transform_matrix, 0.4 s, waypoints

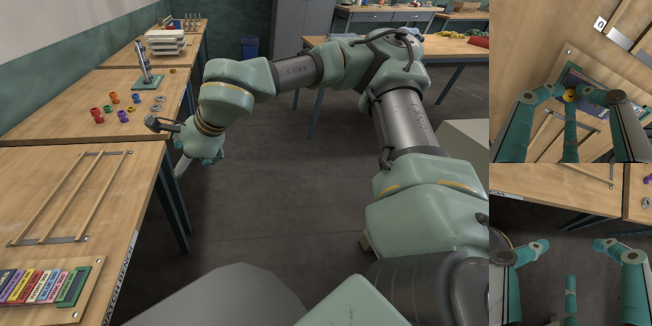R 485 -129 140, 50 24 -84, 60 -79 14, 72, tips 0 -44 146, 38 22 147, -38 22 146. L 484 329 61, 0 0 -100, 54 -84 0, 19, tips 0 18 146, 15 -9 146, -15 -9 146. Base. Camera 96 -44 466, 63 -40 -67, -53 -85 0
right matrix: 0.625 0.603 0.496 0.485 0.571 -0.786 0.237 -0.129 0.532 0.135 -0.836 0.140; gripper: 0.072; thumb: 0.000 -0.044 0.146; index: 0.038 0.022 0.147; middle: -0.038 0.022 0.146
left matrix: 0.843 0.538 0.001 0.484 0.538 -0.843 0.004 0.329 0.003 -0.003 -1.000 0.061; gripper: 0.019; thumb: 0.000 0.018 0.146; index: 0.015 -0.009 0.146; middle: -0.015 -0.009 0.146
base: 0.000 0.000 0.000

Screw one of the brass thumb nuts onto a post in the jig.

right matrix: 0.625 0.601 0.499 0.484 0.568 -0.788 0.238 -0.130 0.536 0.134 -0.833 0.140
left matrix: 0.890 -0.457 0.003 0.484 -0.457 -0.890 0.001 0.328 0.002 -0.002 -1.000 0.061; gripper: 0.005; thumb: 0.000 0.012 0.144; index: 0.009 -0.003 0.142; middle: -0.007 -0.003 0.142
